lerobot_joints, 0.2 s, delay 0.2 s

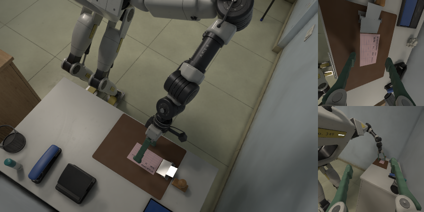R joints 96 50 -52 105 -47 57 -140, 484 -108 313, -37 93 -7, 85 37 37, 124. L joints 59 110 -54 118 -33 0 11, 443 623 53, 45 -5 -89, 89 -10 45, 97. Torso joints 386. Camera 673 699 961, -42 -13 -90, -50 86 11
{"right_j1.pos": 95.6, "right_j2.pos": 49.8, "right_j3.pos": -52.1, "right_j4.pos": 104.8, "right_j5.pos": -47.1, "right_j6.pos": 56.6, "right_j7.pos": -140.0, "right_grip.pos": 100, "left_j1.pos": 59.0, "left_j2.pos": 110.5, "left_j3.pos": -54.2, "left_j4.pos": 118.1, "left_j5.pos": -32.8, "left_j6.pos": -0.2, "left_j7.pos": 10.6, "left_grip.pos": 79, "t1.pos": 386.4}

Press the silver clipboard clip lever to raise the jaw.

{"right_j1.pos": 95.6, "right_j2.pos": 49.8, "right_j3.pos": -52.1, "right_j4.pos": 104.8, "right_j5.pos": -47.1, "right_j6.pos": 56.6, "right_j7.pos": -140.0, "right_grip.pos": 100, "left_j1.pos": 58.9, "left_j2.pos": 110.4, "left_j3.pos": -54.0, "left_j4.pos": 118.3, "left_j5.pos": -33.0, "left_j6.pos": -0.5, "left_j7.pos": 10.6, "left_grip.pos": 90, "t1.pos": 386.4}
